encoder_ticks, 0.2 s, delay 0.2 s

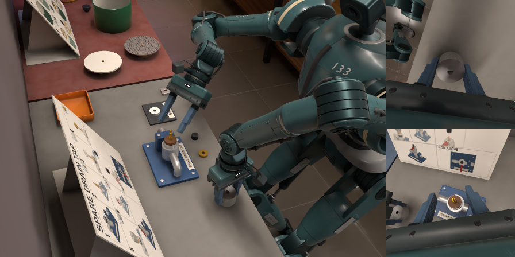R joints 65 43 -63 122 -131 72 42, 499 -76 936, 61 38 -69, 53 -85 0, 57. L joints 124 12 -146 111 -61 40 172, 401 108 812, -1 1 -100, 97 26 -1, 48. Torso joints 312. Base. Camera 776 726 1715, -28 -67 -68, -94 34 6
2790,2534,1326,3438,554,2863,2527,57,3460,2186,391,3306,1348,2506,4007,48,312,0,0,2048

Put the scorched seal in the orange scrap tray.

2753,2537,1310,3434,512,2832,2528,57,3461,2187,391,3307,1349,2507,4007,38,312,0,0,2048
